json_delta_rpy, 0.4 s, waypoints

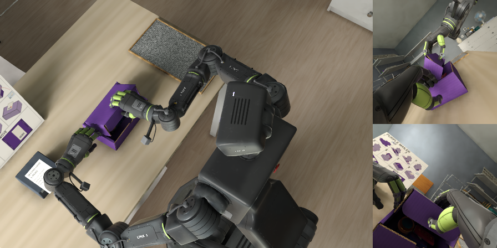R 499 8 924, 58 5 -81, 81 6 58, 33, tips 15 27 124, 21 75 125, 4 75 126, -12 81 121, -28 72 109. L 522 132 848, 6 -66 -75, -7 74 -66, 31, tips 15 -25 124, 20 -74 126, 4 -68 124, -13 -69 122, -27 -72 109. Base. Camera -39 487 2306, 20 -37 -91, -84 -55 4

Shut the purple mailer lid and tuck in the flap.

{"right": {"position": {"x": -4.0, "y": -0.6, "z": -11.9}, "rotation": {"roll": 0.1, "pitch": -5.3, "yaw": 0.0}, "grip": 0.35, "thumb": {"thumb_x": 1.1, "thumb_y": -1.8, "thumb_z": 0.8}, "index": {"index_x": 0.0, "index_y": -2.1, "index_z": -0.2}, "middle": {"middle_x": 0.0, "middle_y": -0.5, "middle_z": -0.6}, "ring": {"ring_x": -0.1, "ring_y": 0.4, "ring_z": 0.0}, "little": {"little_x": 0.1, "little_y": 0.2, "little_z": 0.0}}, "left": {"position": {"x": -2.1, "y": -3.6, "z": -9.9}, "rotation": {"roll": 1.1, "pitch": 0.4, "yaw": -0.4}, "grip": 0.31, "thumb": {"thumb_x": 0.1, "thumb_y": 0.1, "thumb_z": 0.0}, "index": {"index_x": 0.6, "index_y": 10.7, "index_z": -2.5}, "middle": {"middle_x": 0.0, "middle_y": -4.4, "middle_z": 2.2}, "ring": {"ring_x": 0.0, "ring_y": -0.1, "ring_z": 0.0}, "little": {"little_x": -0.1, "little_y": -0.1, "little_z": 0.0}}, "base": {"forward": 0.0, "left": -0.3, "turn_left": 0.0}}
